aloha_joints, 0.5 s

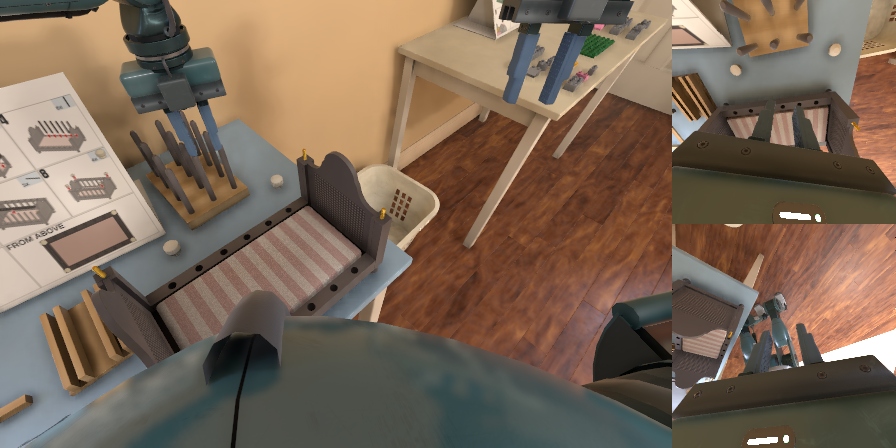R joints 116 60 -99 93 -64 112 -128, 409 -327 300, -24 7 -97, -25 -97 0, 35. L joints 110 21 -112 76 -64 82 -121, 524 100 205, -6 -4 -100, 16 -99 2, 26. Torso joints 322. Base. Head -12 52. Camera 103 -16 503, 60 -13 -79, -21 -98 0
[1.920, 0.368, -1.953, 1.330, -1.120, 1.430, -2.119, 0.23, 2.020, 1.046, -1.721, 1.628, -1.126, 1.958, -2.233, 0.32, 0.322, 0.000, 0.000, 0.000, -0.211, 0.909]

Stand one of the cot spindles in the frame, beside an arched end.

[1.848, 0.503, -1.991, 1.311, -1.257, 1.368, -2.367, 0.23, 2.020, 1.046, -1.721, 1.628, -1.126, 1.958, -2.234, 0.32, 0.322, 0.000, 0.000, 0.000, -0.211, 0.908]
